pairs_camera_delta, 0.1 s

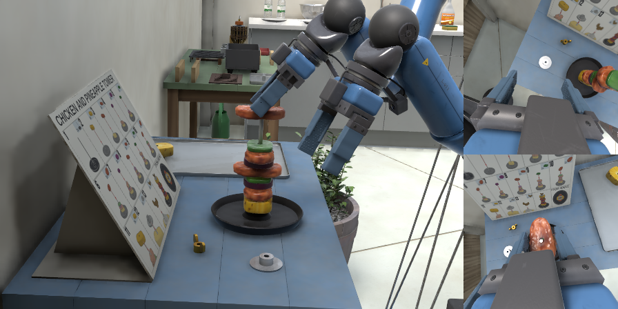R 52 -95 1124, -67 70 24, 4 -29 96, 55. L 140 1 944, -48 86 15, -24 -30 92, 94. Base. Camera 474, 3 -95 -30

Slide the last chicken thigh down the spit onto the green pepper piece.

R: position x=+0 y=+7 z=+1 grip=-2 | L: position x=+0 y=+0 z=+0 | base forward=+0 left=+0 turn_left=+0.0
